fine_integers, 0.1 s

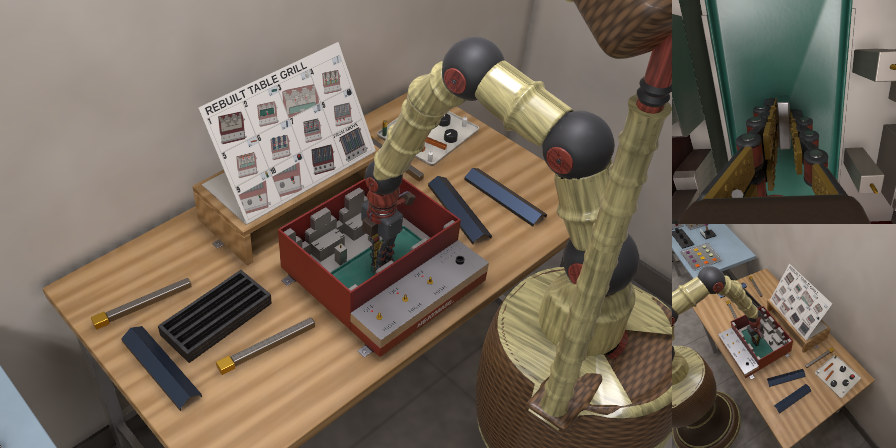R 549 -21 47, 0 0 -100, 99 -12 1, 11. Base. Camera -284 1041 1503, 48 -52 -70, -74 -67 0
54851,-2131,4661,23468,20786,10,1139,0,0,0

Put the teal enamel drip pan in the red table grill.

54790,-2199,4509,23467,20787,11,0,0,0,0
